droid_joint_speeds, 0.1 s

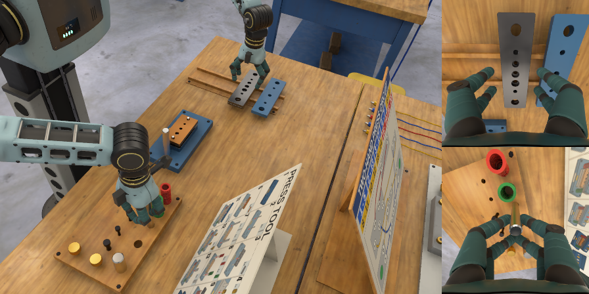R joints 100 58 -111 95 -86 77 -129, 497 -305 101, 0 0 -100, 96 -26 0, 9, tips 19 -12 130, 19 13 131, -19 5 128, -19 -5 127. L joints 96 57 -113 91 -87 72 34, 502 314 65, 0 0 -100, 100 1 0, 67, tips 19 41 131, 19 -41 131, -19 -41 131, -19 41 131. Torso joints 743. Camera 791 -629 803, -24 62 -74, 90 43 7

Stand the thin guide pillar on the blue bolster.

[0.44, 0.01, 0.04, 0.04, 0.25, 0.39, 0.00, 1.00, 0.000, 0.000, 0.000, 0.000, 0.000, 0.000, 0.000, 0.000, 0.000, 0.000, 0.000, 0.000, -0.01, -0.01, 0.00, -0.01, 0.00, -0.01, 0.00, 0.40, 0.000, 0.000, 0.000, 0.000, 0.000, 0.000, 0.000, 0.000, 0.000, 0.000, 0.000, 0.000, 0.006]
